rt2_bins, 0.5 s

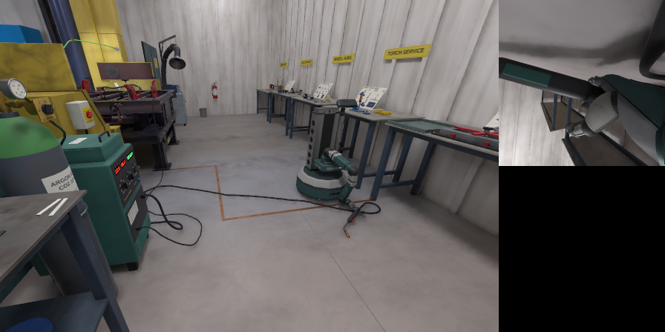R 567 72 104, 83 -20 52, 52 61 -60, 75, tips 15 13 124, 25 134 107, 4 71 127. Base. Camera 1886 -1324 1296, -89 21 -41, 24 97 0

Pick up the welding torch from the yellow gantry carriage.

0 139 89 131 100 127 107 57 128 128 128 128 128 128 128 128 128 128 128 128
